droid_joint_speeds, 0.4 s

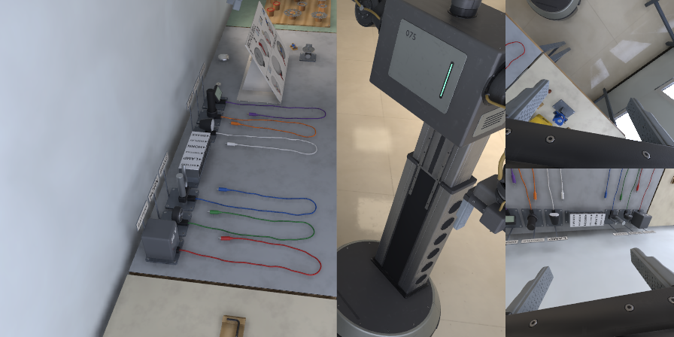R joints 13 116 9 112 -74 30 142, 402 -528 1391, 39 13 -91, 29 92 25, 110. L joints -18 134 22 114 -69 36 136, 416 452 1332, 0 0 -100, 0 100 0, 110. Torso joints 920. Camera 993 658 1956, -35 -63 -69, -87 48 0

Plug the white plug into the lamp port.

[0.65, -0.29, -0.94, 0.03, -0.02, -0.31, 0.11, 0.00, 0.01, 0.00, 0.00, 0.00, 0.00, 0.00, 0.00, 0.00, -0.002]
